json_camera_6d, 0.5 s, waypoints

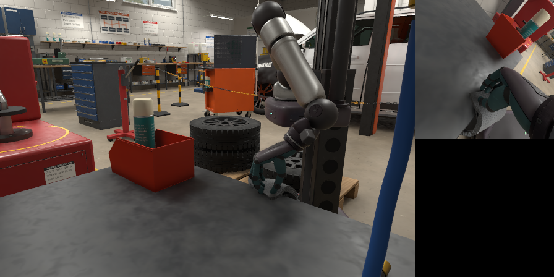R 156 134 770, -3 97 23, -95 -10 30, 16, tips 14 30 124, 21 61 125, 5 61 125, -13 61 122, -28 63 109. Camera 346, 0 -97 -26
{"arm": {"position": [0.156, 0.134, 0.770], "rotation": [-0.312, 0.206, -0.927, -0.949, -0.102, 0.297], "gripper": 0.016, "thumb": [0.014, 0.030, 0.124], "index": [0.021, 0.061, 0.125], "middle": [0.005, 0.061, 0.125], "ring": [-0.013, 0.061, 0.122], "little": [-0.028, 0.063, 0.109]}}

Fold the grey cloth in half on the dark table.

{"arm": {"position": [0.157, 0.139, 0.774], "rotation": [-0.310, 0.214, -0.926, -0.950, -0.106, 0.294], "gripper": 0.000, "thumb": [0.016, 0.046, 0.120], "index": [0.021, 0.055, 0.124], "middle": [0.005, 0.057, 0.124], "ring": [-0.013, 0.056, 0.122], "little": [-0.028, 0.057, 0.109]}}
